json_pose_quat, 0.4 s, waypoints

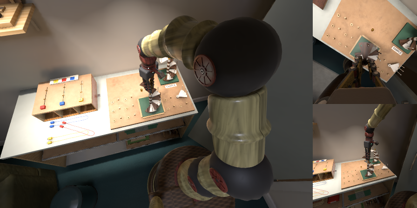R 523 125 234, 1 0 -100, 65 -76 1, 17. Camera 42 180 876, 49 -10 -86, -19 -98 0
{"arm": {"position": [0.523, 0.125, 0.234], "rotation": [0.001, 0.937, 0.348, 0.006], "gripper": 0.017}}

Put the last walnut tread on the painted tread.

{"arm": {"position": [0.523, 0.125, 0.211], "rotation": [0.002, 0.937, 0.348, 0.005], "gripper": 0.000}}
